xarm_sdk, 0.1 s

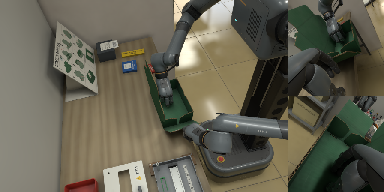R 450 -32 819, 0 -4 -100, 6 100 -4, 26, tips 17 23 125, 25 65 124, 6 67 124, -13 40 66. L 409 258 885, 6 -14 -99, -41 90 -15, 33, tips 17 -23 123, 26 -72 124, 6 -72 124, -13 -40 66. Base. Camera 608 726 1776, -3 -65 -76, -98 19 -12
right.set_servo_cartesian([450.2, -31.8, 818.8, -177.4, 0.1, 176.6])
right.set_gripper_position(231)
right.move_thumb(16.5, 23.4, 124.8)
right.move_index(25.2, 65.4, 123.6)
right.move_middle(5.6, 66.6, 123.9)
right.move_ring(-13.1, 40.3, 66.4)
left.set_servo_cartesian([408.6, 258.1, 885.3, -171.6, -0.4, -155.3])
left.set_gripper_position(289)
left.move_thumb(16.9, -22.9, 123.0)
left.move_index(25.8, -72.4, 124.4)
left.move_middle(5.6, -71.7, 123.9)
left.move_ring(-13.1, -40.2, 66.0)
base.move(0.0, 0.0, 0.0)

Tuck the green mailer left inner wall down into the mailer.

right.set_servo_cartesian([450.2, -35.0, 805.7, -177.4, -0.1, 176.7])
right.set_gripper_position(207)
right.move_thumb(15.5, 29.4, 123.8)
right.move_index(25.3, 68.9, 125.5)
right.move_middle(5.6, 69.6, 124.9)
right.move_ring(-13.2, 40.3, 66.5)
left.set_servo_cartesian([413.4, 233.6, 900.3, -170.5, -0.4, -156.8])
left.set_gripper_position(321)
left.move_thumb(16.4, -20.1, 123.2)
left.move_index(25.8, -73.4, 124.6)
left.move_middle(5.6, -72.9, 124.0)
left.move_ring(-13.1, -40.3, 66.5)
